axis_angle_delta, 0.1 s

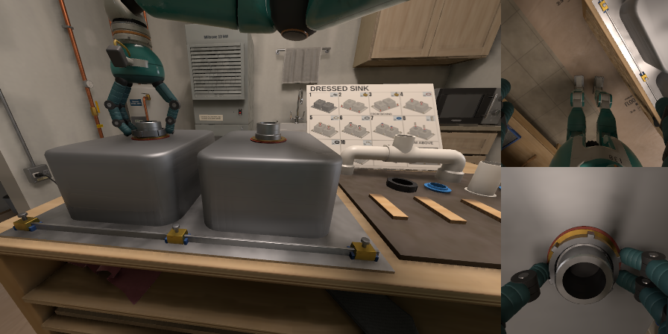R 591 -184 151, 1 1 -100, 55 83 1, 60, tips 0 -40 145, 12 39 147, -12 36 147. L 468 72 349, 0 0 -100, 0 -100 0, 126, tips 0 75 145, 12 -74 147, -12 -74 147. Base. Head -46 20. Camera 172 -67 196, 65 -67 -34, -72 -70 0

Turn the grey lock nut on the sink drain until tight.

right position: -0.1 -0.1 0.0; rotation: 0.15 0.15 -0.98 2.4; gripper: 6.7; thumb: 0.0 -0.4 0.0; index: 0.0 0.4 0.0; middle: 0.0 0.4 0.0
left position: 0.0 0.0 0.0
base: 0.0 0.0 0.0
